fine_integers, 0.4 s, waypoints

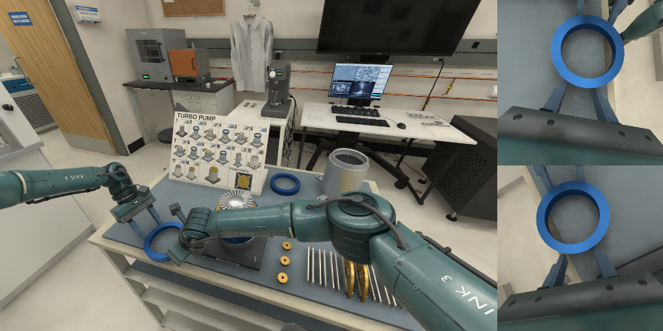R 386 266 28, 16 45 -88, 94 -33 0, 50. L 436 406 29, -15 -44 -89, -94 34 0, 50. Base. Head 11 34. Camera 116 18 548, 81 16 -57, 20 -98 0
38625,26633,2801,-22853,-16133,-5749,5035,43602,40564,2893,15683,-22250,3896,4988,0,0,0,2002,6012

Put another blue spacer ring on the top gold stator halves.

38976,27702,2821,-22852,-16127,-5761,5035,43247,39522,2913,15693,-22256,3898,4988,0,-2,-1,1995,6014
